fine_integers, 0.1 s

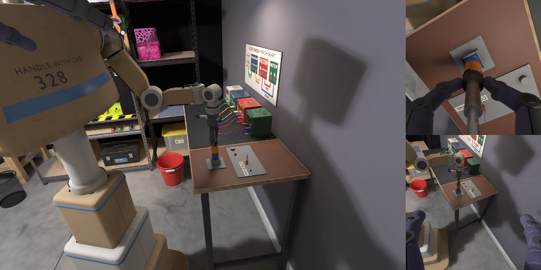R 348 -257 1471, 26 80 -54, 97 -24 11, 126, tips 0 -74 146, 0 74 147. L 418 355 971, 0 1 -100, 11 99 1, 24, tips 0 20 146, 0 -20 146. Base. Camera 565 -479 1468, -21 85 -48, 98 20 -7
34786,-25728,147063,-18327,-15311,-10975,12610,0,-7438,14612,0,7362,14674,41764,35528,97145,-1674,-31365,-126,2399,0,2028,14587,0,-2031,14638,0,0,0

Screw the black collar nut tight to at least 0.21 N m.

34814,-25716,147056,-18336,-15326,-10975,12610,0,-7436,14613,0,7360,14675,41771,35485,97105,-8894,-30089,-99,935,0,417,13998,0,341,13665,17,-19,-2
